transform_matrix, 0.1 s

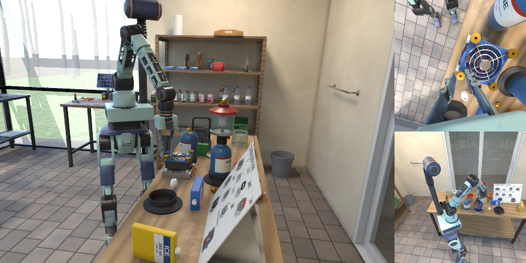R 501 129 125, 0 0 -100, -10 99 0, 28. Base. Camera 1715 -202 573, -90 36 -26, 37 93 3
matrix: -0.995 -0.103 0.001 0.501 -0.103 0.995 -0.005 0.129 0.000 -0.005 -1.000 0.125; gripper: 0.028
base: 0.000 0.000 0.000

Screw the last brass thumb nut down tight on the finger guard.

matrix: -0.939 0.344 -0.002 0.501 0.344 0.939 -0.004 0.130 0.000 -0.005 -1.000 0.125; gripper: 0.013
